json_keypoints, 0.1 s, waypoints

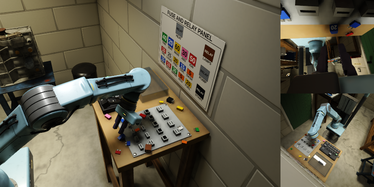R 559 -30 906, -54 -19 -82, 33 -94 0, 23. Base. Camera 425 -567 1509, 31 71 -63, 92 -40 0
{"arm": {"points": [623.4, -7.3, 1004.2, 551.7, -9.5, 905.7, 565.9, -49.8, 905.5]}, "base": [0.0, 0.0, 0.000]}

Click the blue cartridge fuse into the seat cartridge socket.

{"arm": {"points": [624.9, -15.0, 988.2, 554.0, -17.6, 889.1, 568.1, -57.9, 889.3]}, "base": [1.0, -0.1, 0.000]}
